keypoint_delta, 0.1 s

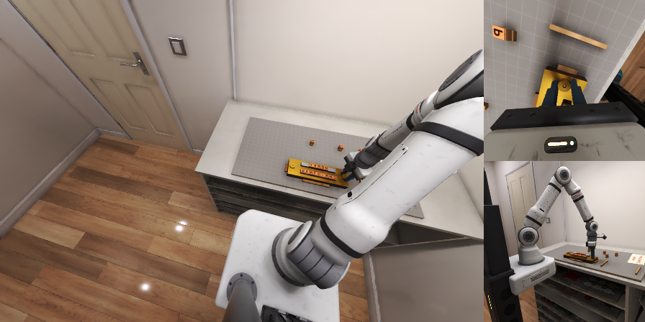R 480 668 341, 0 100 0, 14 0 -99, 25. Base. Camera 1574, 0 84 54, 100 0 0

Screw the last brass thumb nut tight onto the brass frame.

R500500500512500475485500526
